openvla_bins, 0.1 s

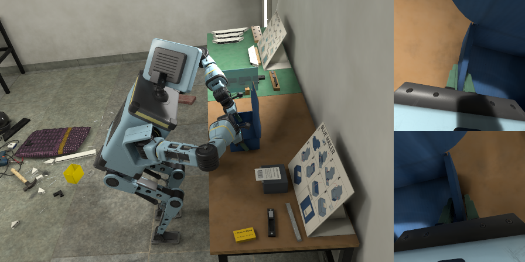R 262 84 1928, 56 64 53, 2 62 -78, 24. L 251 -70 2106, 56 63 53, 3 62 -78, 9. Base. Camera 1326, -12 -77 -63

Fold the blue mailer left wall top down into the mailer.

128 128 128 128 128 128 57 131 125 131 137 128 129 46 128 128 128
